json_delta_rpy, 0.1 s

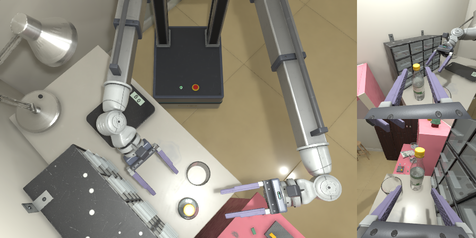R 862 -109 161, 58 55 -60, 68 -73 0, 80. L 924 63 256, 16 -97 -20, -99 -16 0, 48. Camera 903 -61 974, -28 0 -96, 0 100 0

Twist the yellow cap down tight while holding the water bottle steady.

{"done": true}
